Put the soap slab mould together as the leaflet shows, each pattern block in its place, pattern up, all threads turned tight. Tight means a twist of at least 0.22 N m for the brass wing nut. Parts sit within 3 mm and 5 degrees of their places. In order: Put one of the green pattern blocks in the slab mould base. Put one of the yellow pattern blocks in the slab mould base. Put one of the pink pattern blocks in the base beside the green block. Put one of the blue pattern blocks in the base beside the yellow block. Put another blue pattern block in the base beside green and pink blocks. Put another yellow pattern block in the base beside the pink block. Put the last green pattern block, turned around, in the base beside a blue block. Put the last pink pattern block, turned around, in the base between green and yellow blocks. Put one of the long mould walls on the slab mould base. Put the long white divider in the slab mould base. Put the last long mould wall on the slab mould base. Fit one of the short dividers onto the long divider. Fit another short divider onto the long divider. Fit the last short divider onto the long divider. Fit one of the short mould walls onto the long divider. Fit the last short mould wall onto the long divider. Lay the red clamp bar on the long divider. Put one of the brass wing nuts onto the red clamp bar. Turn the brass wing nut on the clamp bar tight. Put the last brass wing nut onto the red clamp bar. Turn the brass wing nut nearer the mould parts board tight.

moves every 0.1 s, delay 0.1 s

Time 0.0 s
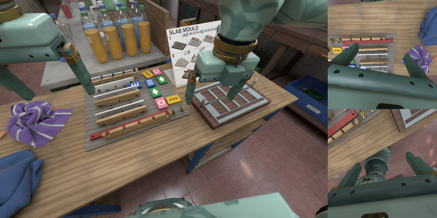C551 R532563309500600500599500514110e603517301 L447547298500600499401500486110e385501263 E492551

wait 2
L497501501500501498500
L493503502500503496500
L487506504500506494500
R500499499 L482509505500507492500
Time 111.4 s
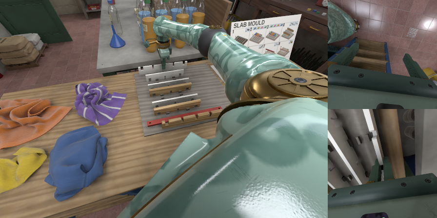C554 R498614413500600500478500598008e540549354 L382579146500600500403500477110e447523112 E452554

hold
hold
R501487500
R502474499
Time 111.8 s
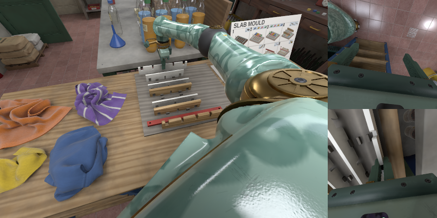C554 R498612413500600500478500598008e541549354 L382579146500600500403500477110e447523112 E452554

R506459496500499500500
R511449491499498500500
R520444485498496500500
R528446478497494499500
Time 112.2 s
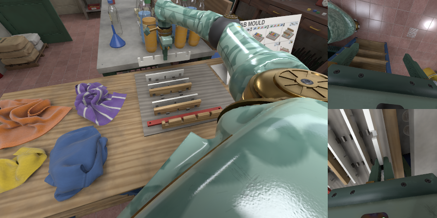C554 R503592409500600499475501597008e551541355 L382579146500600500403500477110e447523112 E452554

R535457472496493499500
R541471468496491499500
R548485464496490499500
R553494461495490499500
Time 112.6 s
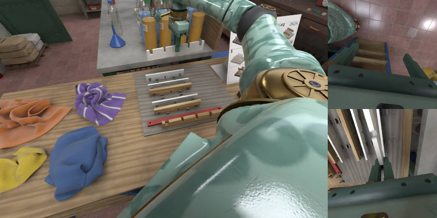C554 R521579396502600496463504593008e572536349 L382579146500600500403500477110e447523112 E452554

R555499459495489498500
R555499458495488498500
R555499457495488498500
R555500457495489497500e543502462
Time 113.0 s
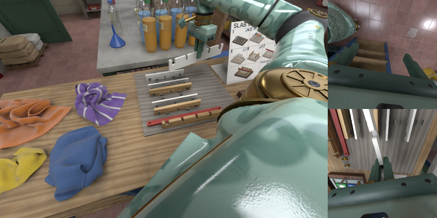C554 R544579378505599491448510585008e595536335 L382579146500600500403500477110e447523112 E452554

R553503460495490497500e538507460
R548507464496490498500e533504459
R538512472497492498500e524499466
R526514480497495498500
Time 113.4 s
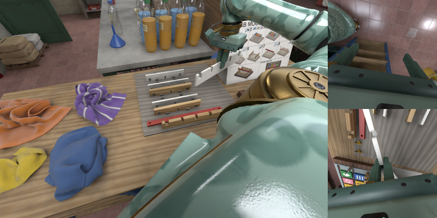C554 R564582363510599488437516576008e609537319 L382579146500600500403500477110e446523112 E452554

R513513490
R504511497
R501507500
R500503500
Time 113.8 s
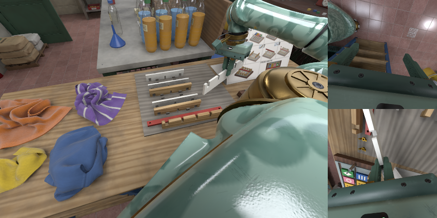C554 R567587361511598486436518575008e611538316 L382579146500600500403500477110e447523112 E452554

hold
hold
hold
B500499496
B500495485
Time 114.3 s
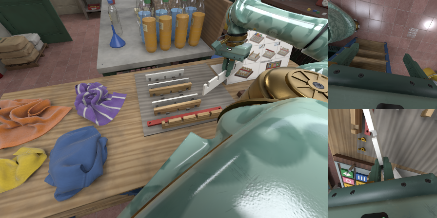C554 R567587361511598486436518575008e611538315 L382579146500600500403500477110e446523112 E452554

B500490470
B499486455
B499482444
B499480436
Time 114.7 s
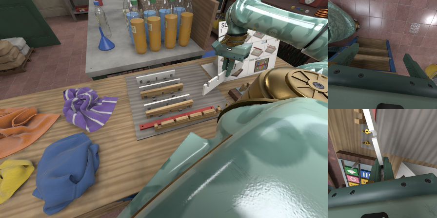C554 R567587360511598486436518575008e614538314 L382579146500600500403500477110e445523114 E452554

B499478431
B498478430
B498479434
B499482442
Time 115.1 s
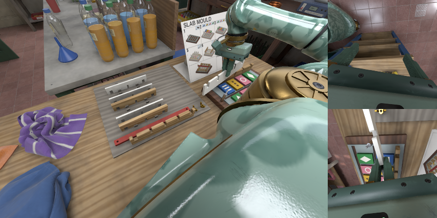C554 R567587360511598486436518575008e614538314 L382579146500600500403500477110e445523114 E452554

R500499499 B500485453
B500490467
B500495483
hold
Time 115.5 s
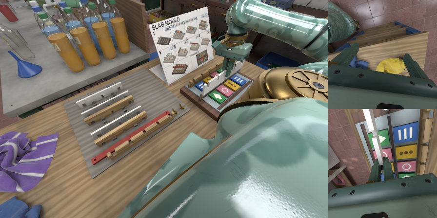C554 R567587360511598486436518575008e611538315 L382578145500600500403500477110e446523112 E452554

hold
hold
hold
hold
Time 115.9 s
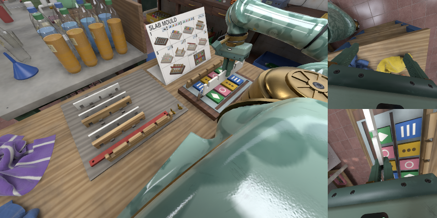C554 R567587361511598486436518575008e611538316 L382579146500600500403500477110e447523112 E452554

hold
R500499501
R503497510
R507495520
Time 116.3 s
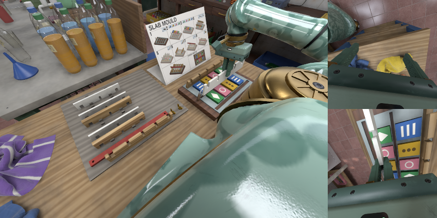C554 R568587361511598486436518575008e610538317 L382579146500600500403500477110e447523112 E452554

R510500528
R511507531
R508517523
R504525513e496508506
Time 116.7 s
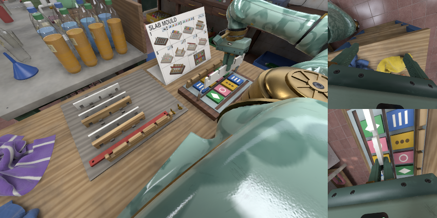C554 R571589373511598486436518575008e606539322 L382579146500600500403500477110e447523112 E452554

R502529505e500510500
R501528501
R501521500
R501513500
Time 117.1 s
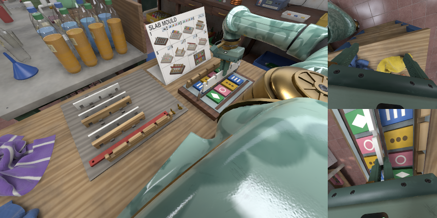C554 R572601375511598486436518575008e606542323 L382579146500600500403500477110e447523112 E452554

R500506499
R500503499
hold
hold
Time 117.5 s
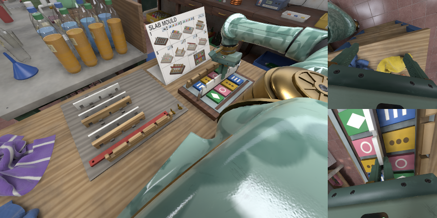C554 R572604375511598486436517575008e606542323 L382579146500600500403500477110e447523112 E452554

R500499500
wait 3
R499505500500499501500
R498510501
R498510501501499501500
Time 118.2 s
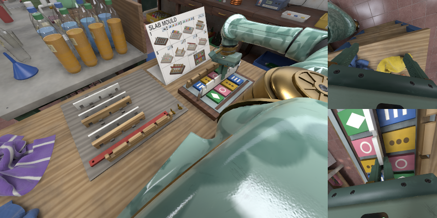C554 R572605375510599486435517574008e606542323 L382579146500600500403500477110e447523112 E452554

R500506500
R501502500
R502500501
R501500501500500499500
